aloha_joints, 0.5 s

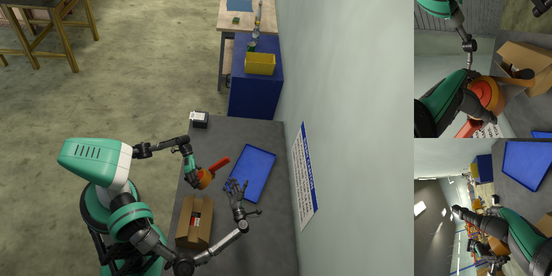R joints 36 50 -15 81 141 -70 64, 532 -237 1201, -15 84 52, 68 47 -57, 54, tips 102 44 85, 23 113 119, 3 113 128, -14 106 122, -35 90 109. L joints 54 13 -36 103 83 -85 -88, 442 -89 1124, 47 -52 -71, 74 67 0, 96, tips 16 9 124, 21 -111 122, 4 -108 125, -12 -105 122, -28 -100 104. Torso joints 313. Base. Camera 2 -822 2457, 36 54 -76, 86 -52 3
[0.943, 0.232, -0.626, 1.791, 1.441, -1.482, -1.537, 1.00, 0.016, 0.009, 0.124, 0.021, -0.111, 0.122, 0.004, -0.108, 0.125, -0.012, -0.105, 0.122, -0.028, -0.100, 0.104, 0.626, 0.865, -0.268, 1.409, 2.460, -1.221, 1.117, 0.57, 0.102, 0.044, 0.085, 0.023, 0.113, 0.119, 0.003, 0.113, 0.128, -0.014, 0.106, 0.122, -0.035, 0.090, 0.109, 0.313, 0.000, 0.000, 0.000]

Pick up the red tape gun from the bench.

[0.943, 0.233, -0.624, 1.795, 1.441, -1.481, -1.537, 0.93, 0.011, -0.039, 0.125, 0.019, -0.087, 0.128, 0.004, -0.087, 0.127, -0.010, -0.095, 0.124, -0.028, -0.100, 0.104, 0.625, 0.866, -0.268, 1.411, 2.461, -1.220, 1.116, 0.97, 0.092, -0.025, 0.086, 0.021, 0.079, 0.126, 0.004, 0.087, 0.130, -0.013, 0.081, 0.123, -0.036, 0.092, 0.108, 0.313, 0.000, 0.000, 0.000]
